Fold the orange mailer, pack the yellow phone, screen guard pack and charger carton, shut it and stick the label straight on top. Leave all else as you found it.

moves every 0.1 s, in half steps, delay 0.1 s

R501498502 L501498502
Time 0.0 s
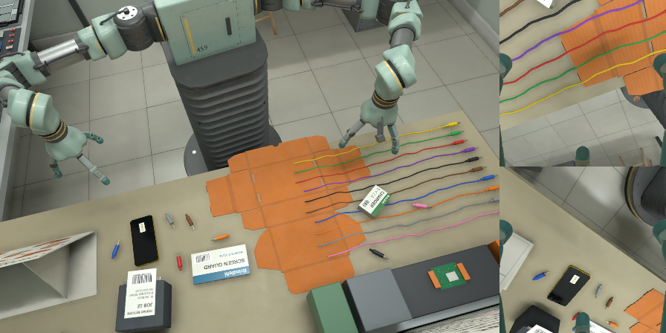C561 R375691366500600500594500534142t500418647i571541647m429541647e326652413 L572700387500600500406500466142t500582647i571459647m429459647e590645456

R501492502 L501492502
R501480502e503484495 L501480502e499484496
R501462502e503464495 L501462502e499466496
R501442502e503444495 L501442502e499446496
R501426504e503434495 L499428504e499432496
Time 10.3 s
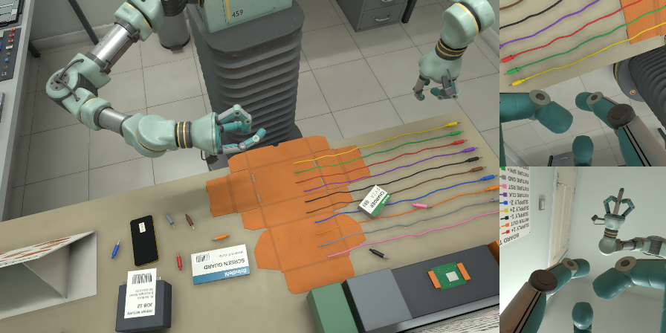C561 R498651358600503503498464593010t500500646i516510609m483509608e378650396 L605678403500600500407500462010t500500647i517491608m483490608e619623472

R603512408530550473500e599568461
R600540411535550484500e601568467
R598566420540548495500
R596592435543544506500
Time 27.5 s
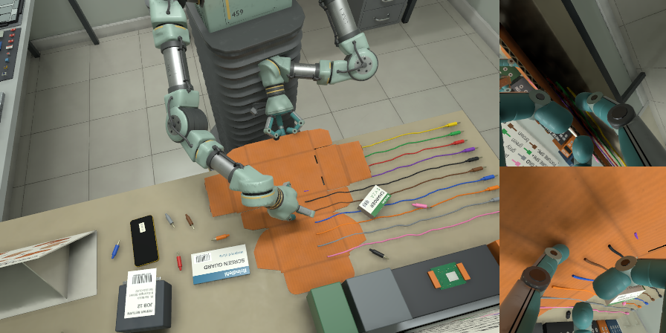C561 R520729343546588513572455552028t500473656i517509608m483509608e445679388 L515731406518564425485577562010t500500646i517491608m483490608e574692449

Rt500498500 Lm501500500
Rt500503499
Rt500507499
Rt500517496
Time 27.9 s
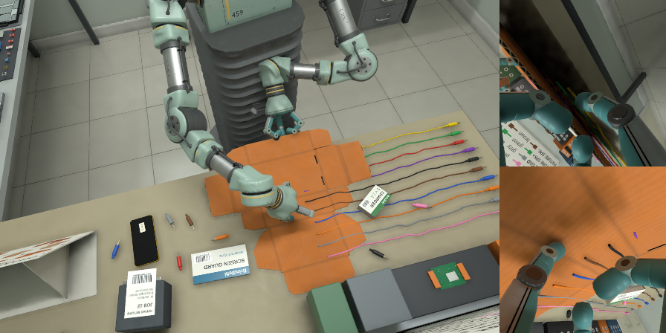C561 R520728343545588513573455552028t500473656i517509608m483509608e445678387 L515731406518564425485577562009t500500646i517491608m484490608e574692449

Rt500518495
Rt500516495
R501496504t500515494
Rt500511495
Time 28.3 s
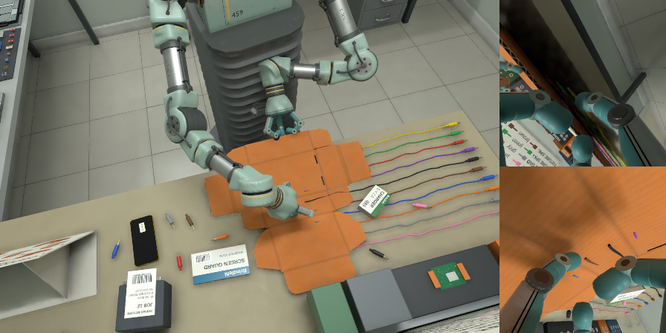C561 R520728343545588513573455552014t500493650i517509608m483509608e445678387 L515731406518564425485577562009t500500646i517491608m484490608e574692449

hold
R501496504
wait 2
R496488507502508501500
R491478511507516504500
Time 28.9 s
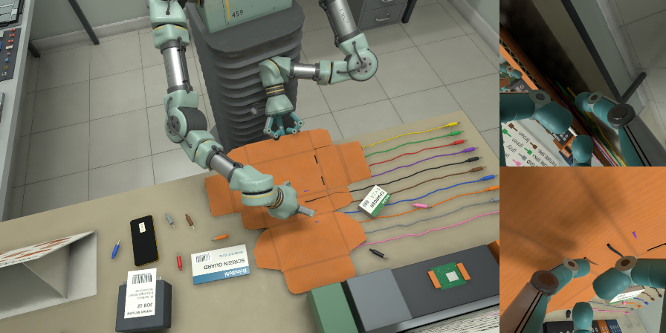C561 R520728343545588513573455552010t500500647i517509608m483509608e445678387 L515731406518564425485577562009t500500646i517491608m484490608e574692449

R485468519512528507500
R479462522517538508500
R479462527519544509500
R478464531521546509500
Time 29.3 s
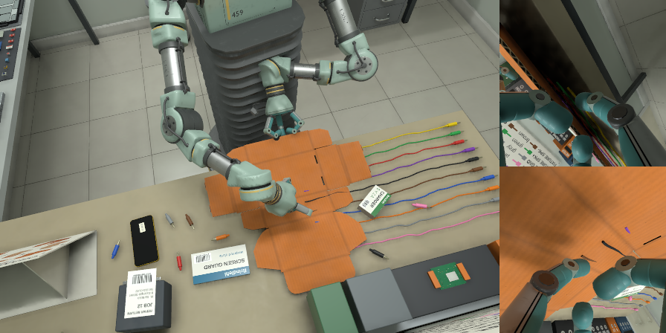C561 R518725345544589512579455542010t500500647i517509608m483509608e441678387 L515731406518564425485577562009t500500646i517491608m484490608e574692449

R476470532521548509500
R475476536521548509500
R474484539521548509500
R471490544521548509500
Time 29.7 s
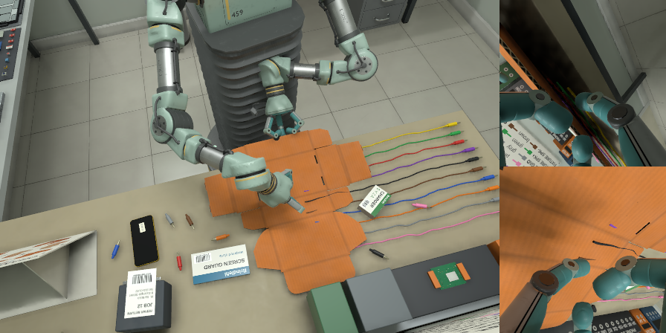C561 R515720349543589510588455516010t500500647i517509608m483509608e435678387 L515731406518564425485577562009t500500646i517491608m484490608e574692449

R467498551521548507500
R464504558521548507500e448518515
R462508563523550506500
R462512565523550506500
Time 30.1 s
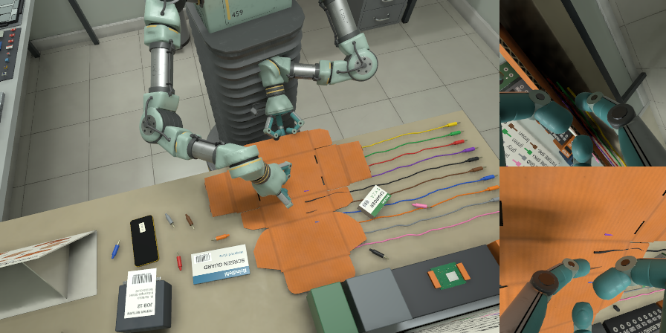C561 R510720357542590509590459486010t500500647i517509608m483509608e425680388 L515731406518564425485577562009t500500646i517491608m484490608e574692449

R464514562523550506500
R468518557523548506500
R476520546523548506500
R483520534523548506500
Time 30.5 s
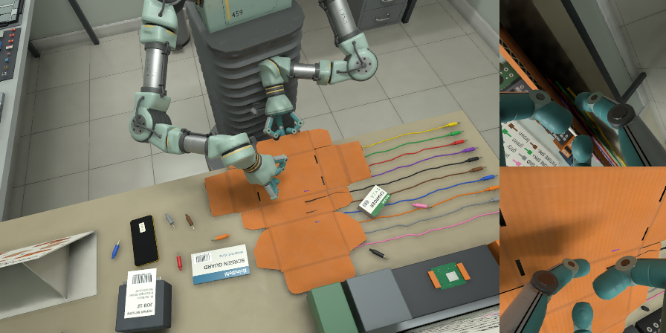C561 R505722365542590508585464462010t500500647i517509608m483509608e418681391 L515731406518564425485577562009t500500646i517491608m484490608e574692449

R490526522523548506500
R495528512520546505500
R500528508518540503500
R499528504513532502500
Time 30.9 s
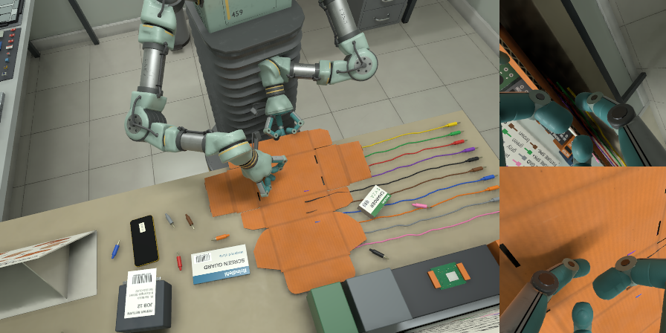C561 R503727369542591508572473436010t500500647i517509608m483509608e415683393 L515731406518564425485577562009t500500646i517491608m484490608e574692449

R501532504509520502500
R501538502
R499538504502504501500e509526518
R496536507
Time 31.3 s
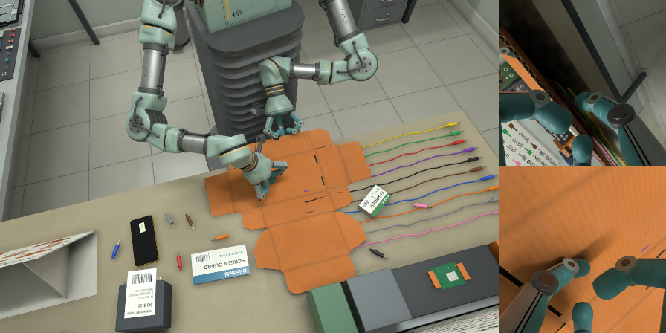C561 R503731369542591508565477427010t500500647i517509608m483509608e415685394 L515731406518564425485577562009t500500646i517491608m484490608e574692449

R491534511 L506496500504504499500
R487534514t500495503 L512494499508510498500t500497499
L519488495512516497500t500495498
R491522507 L524484491513520496500t500494497
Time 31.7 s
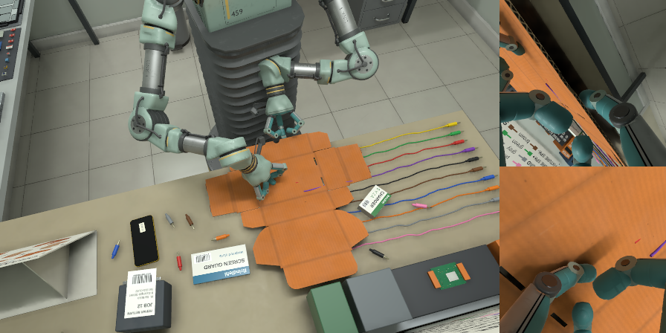C561 R502735370542590508564477427015t500508641i517509608m483509608e415688396 L515731406517565426486576563012t500504649i517491608m484490608e575690449

Rt500488508 L524476483510518497500t500492496
R490516503 L519474480508514498500t500491495e534436472
Rt500484511 L508488498506508498500t500490495e518466484
Rt500482511 L497508519508502500500t500489494e502496499
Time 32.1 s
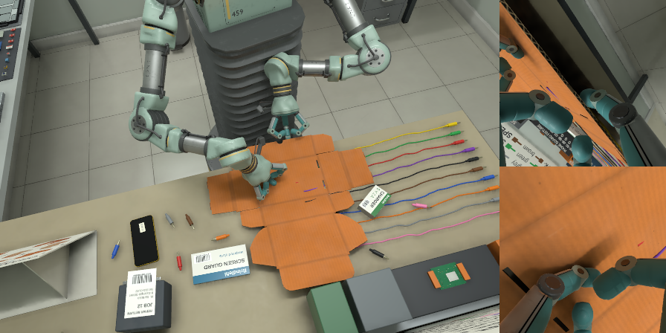C561 R503736371543590508564476427018t500513638i517509608m483509608e414689397 L519729404511569429494572569012t500505649i517491608m484490608e582680444

Rt500480512 L485516544512492505500t500489494e487530514
Rt500478513 L479512558517482510500t500490494e475548522
Rt500477513 L477494552526478511500
L479476537532478512500t500492495
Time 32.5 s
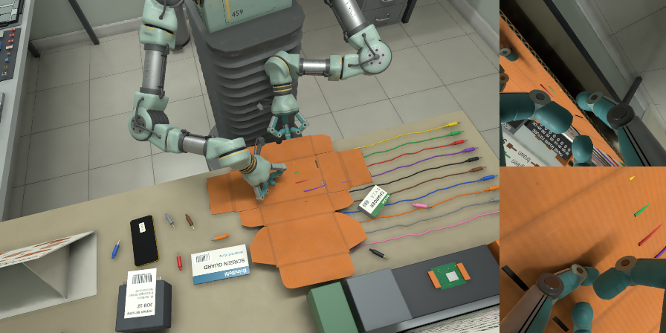C561 R502736371543590508564476427017t500511640i517509608m483509608e414689397 L517731408511573433491568572009t500500647i517491608m484490608e580683446

Rt500476512 L486456516534486511500t500495497
Rt500474513 L491444505532492510500t500504502
Rt500472513 L496450499t500507504
Rt500471513 L498466501
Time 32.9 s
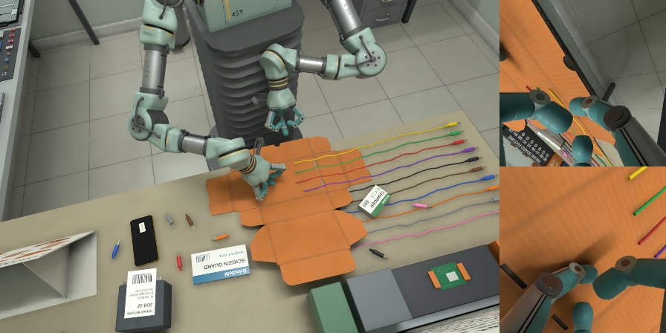C561 R502736370543590507564476427015t500508641i517509608m483509608e414689397 L515727413512584446481555581013t500494643i517491608m484490608e577684444

Rt500469513
Rt500468513
Rt500466514
Rt500465514
